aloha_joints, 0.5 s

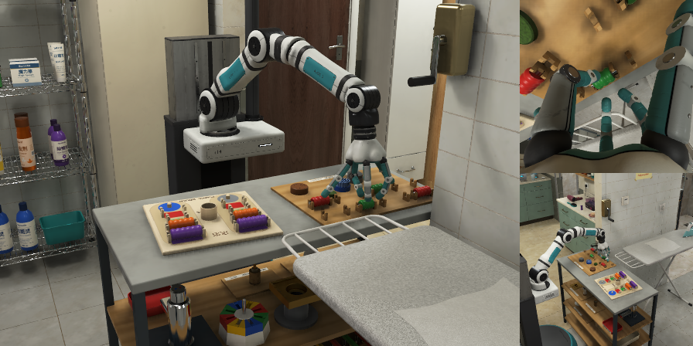R joints -13 44 66 -2 60 12, 758 147 55, 18 0 -98, 98 2 18, 41, tips 0 -29 147, 111 -36 131, 17 23 147, -17 23 147, -112 -36 130. Torso joints 529. Base. Camera 1829 -682 598, -85 40 -34, 43 90 0
[-0.219, 0.761, 1.156, -0.042, 1.041, 0.212, 0.26, 0.000, -0.029, 0.147, 0.111, -0.036, 0.131, 0.017, 0.023, 0.147, -0.017, 0.023, 0.147, -0.112, -0.036, 0.130, 0.529, 0.000, 0.000, 0.000]

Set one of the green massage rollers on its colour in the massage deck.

[-0.220, 0.783, 1.185, -0.043, 0.987, 0.215, 0.26, 0.000, -0.029, 0.147, 0.114, -0.037, 0.128, 0.017, 0.023, 0.147, -0.017, 0.024, 0.147, -0.113, -0.037, 0.129, 0.529, 0.000, 0.000, 0.000]
